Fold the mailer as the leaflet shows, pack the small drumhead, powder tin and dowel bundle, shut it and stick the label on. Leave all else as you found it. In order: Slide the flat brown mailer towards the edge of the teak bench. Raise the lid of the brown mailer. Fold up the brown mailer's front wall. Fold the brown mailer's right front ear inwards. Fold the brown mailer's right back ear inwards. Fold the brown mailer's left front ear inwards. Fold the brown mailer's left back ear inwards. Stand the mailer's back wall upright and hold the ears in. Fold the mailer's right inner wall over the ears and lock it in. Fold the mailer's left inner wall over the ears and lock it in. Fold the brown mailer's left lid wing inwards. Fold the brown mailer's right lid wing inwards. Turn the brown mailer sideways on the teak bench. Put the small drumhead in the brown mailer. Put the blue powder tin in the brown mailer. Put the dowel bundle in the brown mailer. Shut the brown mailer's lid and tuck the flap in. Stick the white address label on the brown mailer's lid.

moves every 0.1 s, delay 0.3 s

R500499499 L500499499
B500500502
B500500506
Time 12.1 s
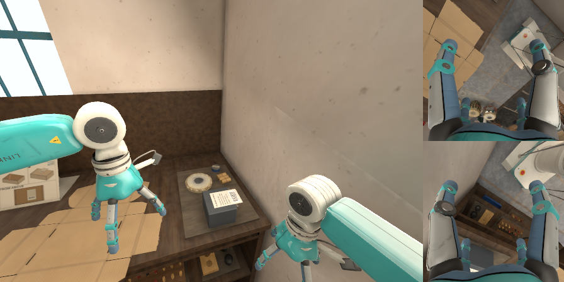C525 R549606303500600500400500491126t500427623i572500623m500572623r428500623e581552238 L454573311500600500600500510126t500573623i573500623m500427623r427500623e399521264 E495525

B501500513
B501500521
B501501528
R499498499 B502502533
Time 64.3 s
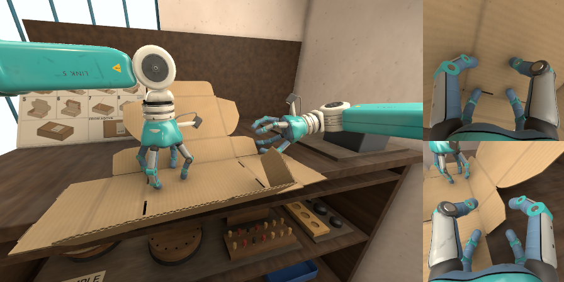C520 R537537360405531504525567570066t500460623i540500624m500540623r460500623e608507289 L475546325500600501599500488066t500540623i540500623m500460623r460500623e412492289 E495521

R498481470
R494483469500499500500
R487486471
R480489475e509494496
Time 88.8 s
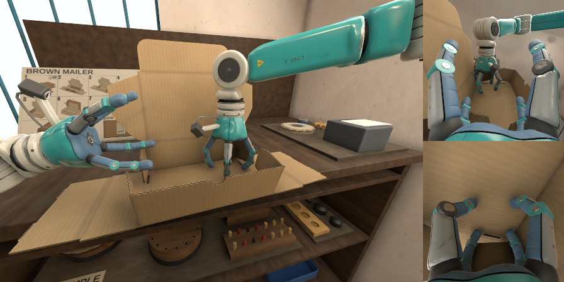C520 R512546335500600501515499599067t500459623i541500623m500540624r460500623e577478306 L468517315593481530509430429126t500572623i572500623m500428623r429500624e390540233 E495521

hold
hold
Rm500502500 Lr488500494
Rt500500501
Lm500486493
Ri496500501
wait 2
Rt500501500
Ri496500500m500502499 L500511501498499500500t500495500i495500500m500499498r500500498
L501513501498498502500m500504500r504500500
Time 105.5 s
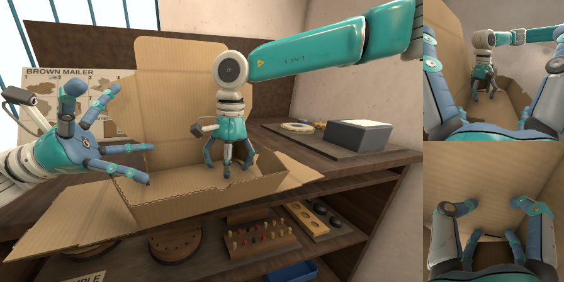C520 R512546334500600501515499599063t500460623i541500623m500537623r461500623e577478306 L468515311590469530500431428126t500594608i594500610m500409613r409500613e396544229 E495521

Rm500505500 Lm500487481r497500496
Rt500499501m500506500 Lm500487481r497500496
Lm500487481r497500496
Ri496500501 Lm500487481r497500496
Rr494500502 Lm500487481r497500496
Ri496500500r494500501 Lm500487481r497500496
Rm500506500 Lm500487481r497500496
Ri495500500 Lm500487481r497500496
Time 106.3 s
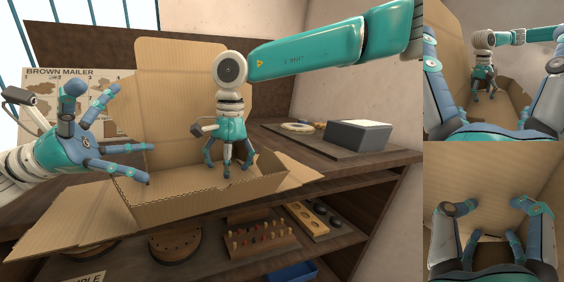C520 R512546334500600501515499599065t500460623i541500623m500539623r461500623e576478306 L468515311590469530500431428126t500594608i594500610m500409613r409500613e396544229 E495521

Lm500487481r497500496
Rt500499500 Lm500487481r497500496
Rr493500501 Lm500487481r497500496
Ri495500500 Lm500487481r497500496
Lm500487481r497500496
Ri495500500m500505499 Lm500487481r497500496
Lm500487481r496500496
Ri494500500r493500502 Lm500487481r496500496
Lm500487481
Rt500499501 Lm500487481
Lm500487481
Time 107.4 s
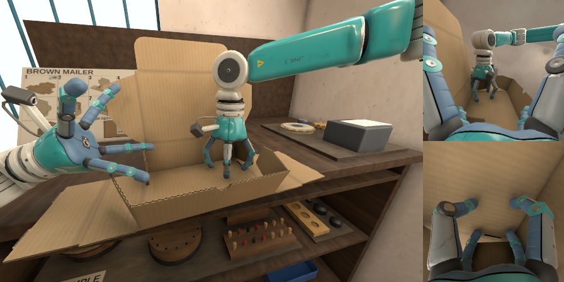C520 R512546334499600501515499599066t500460623i540500623m500539623r460500623e577478306 L468515311590469530500431428126t500594608i594500610m500409613r409500613e396544229 E495521

Rm500506500 Lm500487481
Lm500487481r497500496
Lm500487481r497500496
Rm500506499 Lm500487481r497500496
Lm500487481r496500496
Ri494500500 Lm500487481r496500496
Lm500487481
Lm500487481
L499509503494500500500m500487481
L497506506488501497500m500487481
L495503509481502493500m500487481
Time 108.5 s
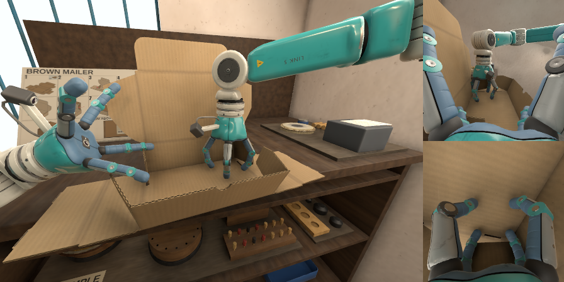C520 R512546334500600501515499599065t500460623i540500623m500539623r460500623e576478306 L468515311590469530500431427126t500594608i594500610m500409613r409500613e396544229 E495521

L493504509482507494500m500487481r497500496
Rm500507500 L493507506487514497500m500488481r497500496
Rr492500503 L492508504492518499500m500487481r497500496
Rr492500502 L492509503494521500500m500487481r497500496
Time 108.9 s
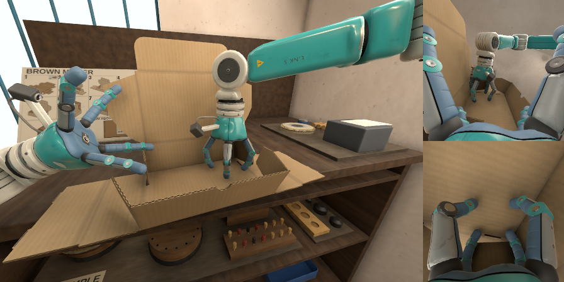C520 R512546334499600501515499599065t500461623i539500623m500539623r460500623e577478306 L466513313590467530492422438126t500594608i594500610m500409613r409500613e394543231 E495521

Rm500507499 L492509503495522501500m500487481r496500496
L492509503496522501500m500487481r496500496
Ri496500499 L492511502498520501500m500487481
Ri497500499 L494512500500518501500m500487481
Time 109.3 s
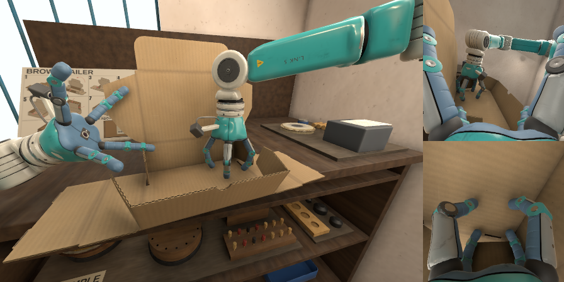C520 R512546334500600501515499599065t500460623i538500623m500539623r461500623e576478306 L463513314594467504475420445126t500594608i594500610m500409613r409500613e393538243 E495521

Rt500498500 L496514497506511501500m500487481
Ri503500501 L498516494512504500500m500487481
Ri504500501m500508500 L500516493512497500500m500486481
Rt500498501 L503514495508491501500m500486480
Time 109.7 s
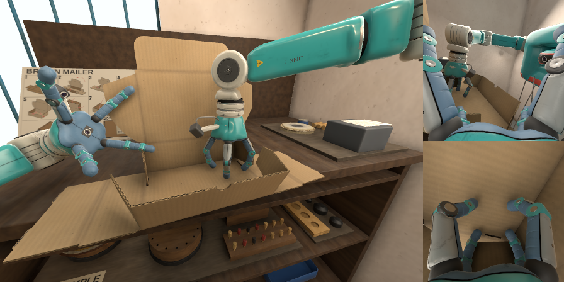C520 R512546334500600501516499599065t500461623i535500622m500539623r460500623e576478306 L461513313593468481463423448126t500594608i594500610m500410613r409500613e395533252 E495521

Ri505500501m500507499 L506512497502485501500m500486480
Rm500507499 L508510499498480501500m500486480
Ri506500501 L509508501496478502500m500486480r497500496
Ri507500501 L508508502495479502500m500486480r497500496
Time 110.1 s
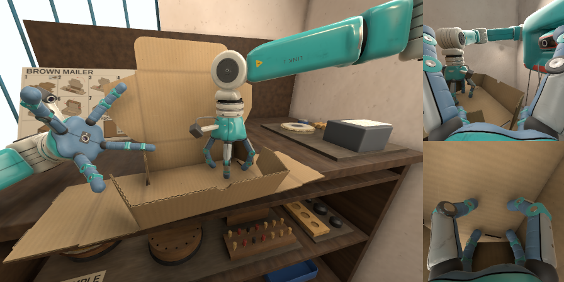C520 R512546334500600501516499599066t500461623i536500623m500540623r460500623e576478306 L462516310594470485469437429126t500594608i594500610m500410614r409500613e396537248 E495521

Ri508500501 L504505505488485499500m500487481r497500496
L500502508481493497500m500487481r497500496
Ri508500501m500506500 L501502509481494496500m500487481r497500496
Ri508500501r491500502 L503505507485490497500m500487481r497500496e496503483
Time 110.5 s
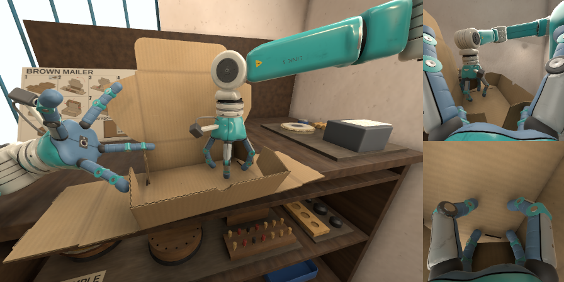C520 R512546334500600500515500599067t500461623i537500623m500541623r460500623e576478306 L466515310595470512488435425126t500594608i594500610m500409613r409500613e396542236 E495521

Ri508500501 L503507504490491498500m500487481r497500496
Rt500497501m500505499 L500508502m500487481r497500496
Ri506500501 Lm500487481r497500496
Lm500487481r497500496
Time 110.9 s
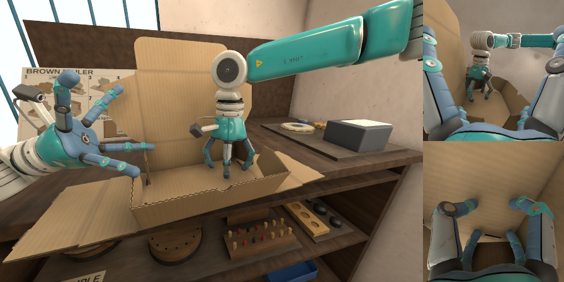C520 R512546334500600501516499599066t500461623i540500623m500541623r460500623e576478306 L467514313591467526492425434126t500594608i594500610m500409613r409500613e395543232 E495521

Ri505500501 Lm500487481r497500496
Lm500487481r497500496
Ri504500501 Lm500487481r496500496
Lm500487481r496500496
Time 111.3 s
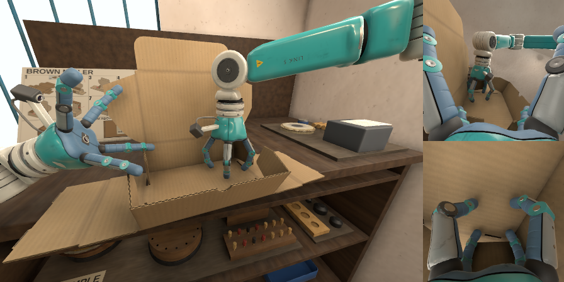C520 R512546334500600501516499599065t500461623i541500623m500539623r460500623e576478306 L467514313591467527492425435126t500594608i594500610m500409613r409500613e395543231 E495521

Rm500507500 Lm500487481
Lm500487481
Ri503500501 Lm500487481r497500496
Lm500487481r497500496
Lm500487481r497500496
Ri502500501 Lm500487481r497500496
Lm500487481r497500496
L500509501494500500500m500487481r496500496
L500509500494501500500m500487481r496500496
Rt500496501i501500501m500506499 L501510499493502500500m500487481
Rm500506499 L501510499492502500500m500487481r497500496
Rm500507499 L502511498495502500500m500487481r497500496
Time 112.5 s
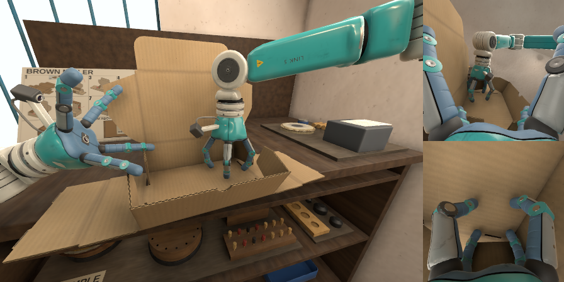C520 R512546334500600501516499599066t500461623i541500623m500540623r460500623e576478306 L467514313590467527492424435126t500594608i594500610m500409613r409500613e395543231 E495521

L502512497499501500500m500487481r497500496
Ri500500501m500509499 L502513496501500501500m500487481r497500496
Rm500510499r491500501 L502513496501499501500m500487481r496500496
Rt500495501m500511499 L501513498499499501500m500488481r494500493
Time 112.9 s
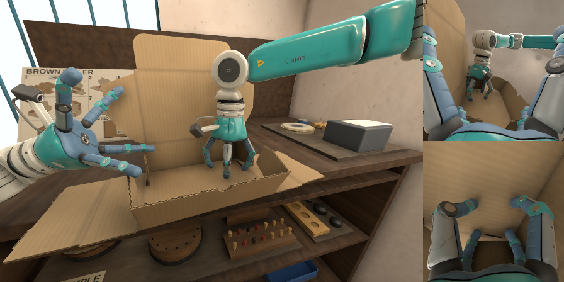C520 R512546334500600502516498599062t500461623i541500624m500537623r460500623e577478306 L467514312591468526492424435126t500594608i594500610m500409613r409500613e395543231 E495521

Ri499500500 Lm500488482r491500490
Rm500512499 L500512500m500489482r489500487
Lm500489482r487500485
Ri498500500m500512499 Lm500489482r486500482
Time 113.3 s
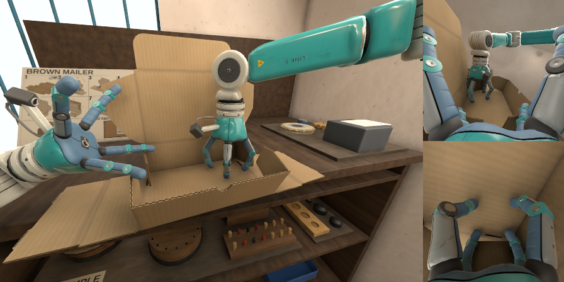C520 R512546334499600502516498599063t500461623i541500624m500537623r460500623e577478306 L468515310591467525494430429126t500594608i594500610m500407612r415500617e396544230 E495521

Rt500494501 Lm500489483r483500479
Lm500489483r482500478
Rm500511498 Lm500489483r483500478
Ri497500500 Lm500489483r484500479
